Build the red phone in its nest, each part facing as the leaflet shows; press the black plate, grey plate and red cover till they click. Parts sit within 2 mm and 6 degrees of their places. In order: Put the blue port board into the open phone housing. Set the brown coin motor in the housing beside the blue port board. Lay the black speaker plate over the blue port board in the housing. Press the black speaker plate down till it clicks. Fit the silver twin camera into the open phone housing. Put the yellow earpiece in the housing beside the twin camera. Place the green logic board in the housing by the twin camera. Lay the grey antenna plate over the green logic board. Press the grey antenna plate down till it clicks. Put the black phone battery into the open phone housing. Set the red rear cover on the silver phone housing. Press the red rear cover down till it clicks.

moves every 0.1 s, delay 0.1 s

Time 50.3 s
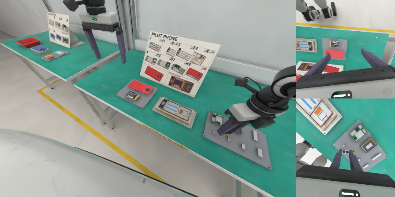C549 R582606292500600500599500516029e628522236 L459564364500600500405500532128e413501305

R472500524501482501500
R473501524501482501500
R473501524500481500500
R472502524500481500500
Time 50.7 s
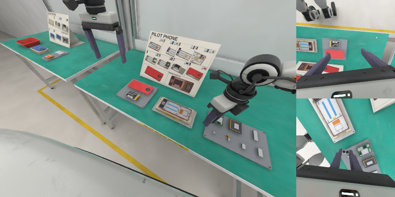C549 R568606305500600500588500547029e617521254 L459564364500600500405500532128e413501305

R473503524501481500500
R476505522501481500500
R479506519501482501500
R484506514500483501500
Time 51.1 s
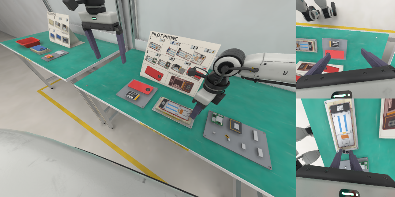C549 R557607315500600500571500570029e608524264 L459564364500600500405500532128e413501305

R489506510500484500500
R493505507501488500500
R496504504501492500500
R498502502501495500500
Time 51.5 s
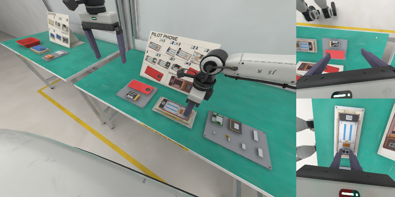C549 R552610318500600500556500583029e605526267 L459564364500600500405500532128e413501305

hold
R500500500500500500500
hold
hold
R500503499
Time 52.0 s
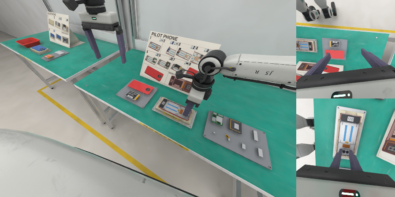C549 R552610319500600500552500585029e604526268 L459564364500600500405500532128e413501305

R500506499499501500500
R500506500
R500504500
R500502500
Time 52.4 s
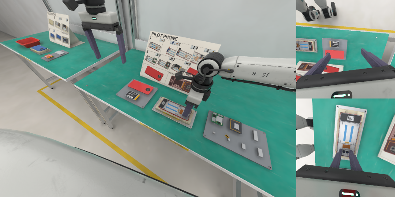C549 R552612319500600499553501585029e604527268 L459564364500600500405500532128e413501305

R500502500500500500507
hold
hold
hold
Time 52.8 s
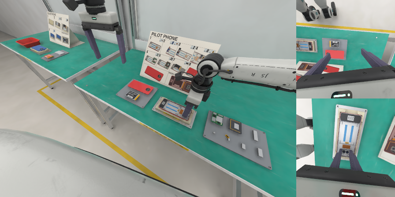C549 R552613319500600499553500585029e604528268 L459564364500600500405500532128e413501305

hold
hold
hold
R500498500
R500496500
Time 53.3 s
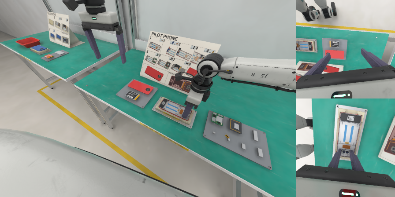C549 R552613319500600499553500585036e604528268 L459564364500600500405500532128e413501305

R500492500e501493498
R500490500e500491498
R500494500 L500500500
R500498499500500500500
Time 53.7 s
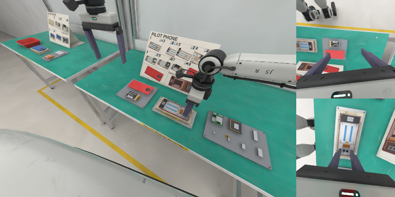C549 R552609319500600500553500585036e604525268 L459564364500600500405500532128e413501305

hold
hold
R506496497500504500489
R513492492500509500500
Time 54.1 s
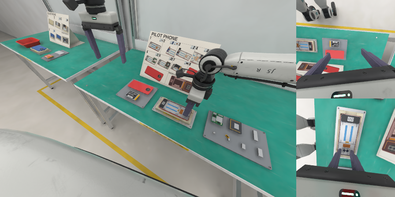C549 R552609318500600500553500585036e604525268 L459564364500600500405500532128e413501305

R523490486500513500500
R531491480500515500500
R538493476500515500500
R542496473500515500500
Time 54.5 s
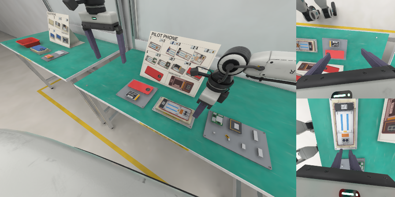C549 R563605311500600500569500572025e612522260 L459564364500600500405500532128e413501305

R544499472499515500500
R543502472499515500500e526503460
R539507475499515500500e521503463
R533510479500515500500
